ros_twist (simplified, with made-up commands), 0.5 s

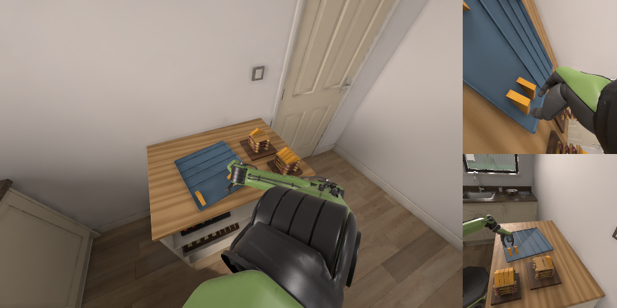R 365 -473 72, -15 -45 -88, 94 -33 1, 19, tips 15 23 125, 15 70 125, 6 44 74, -10 40 66. Base. Head -52 46. Camera 99 -64 732, 43 -55 -72, -79 -61 0

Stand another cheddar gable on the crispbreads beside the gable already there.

twist: {linear: {x: 0.006, y: -0.005, z: -0.051}, angular: {x: 0.08, y: -0.01, z: 0.00}}
gripper: {position: 0.019}
thumb: {thumb_x: 0.000, thumb_y: 0.000, thumb_z: 0.000}
index: {index_x: 0.000, index_y: 0.000, index_z: 0.000}
middle: {middle_x: 0.000, middle_y: 0.000, middle_z: 0.000}
ring: {ring_x: 0.000, ring_y: 0.000, ring_z: 0.000}
cmd_vel: {linear: {x: 0.000, y: 0.000}, angular: {z: 0.000}}
head: {pan: 0.00, tilt: 0.00}
